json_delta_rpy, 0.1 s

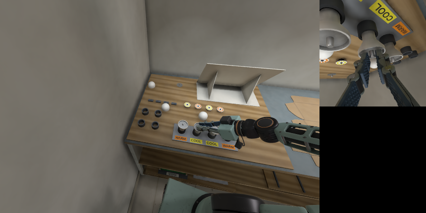R 405 75 107, 26 67 -69, -93 37 0, 15. Base. Camera -7 161 693, 61 22 -77, 34 -94 0

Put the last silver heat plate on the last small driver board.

{"arm": {"position": {"x": 0.1, "y": -0.1, "z": 1.5}, "grip": 0.17}}
